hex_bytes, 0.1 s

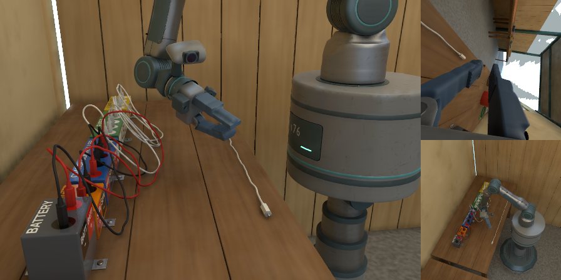R 41 225 721, 69 31 -65, 10 -93 -35, 17. Base. Camera 1160, 0 34 94, 100 0 0

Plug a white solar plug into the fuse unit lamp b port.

7CB8248999358CC732CED800800800
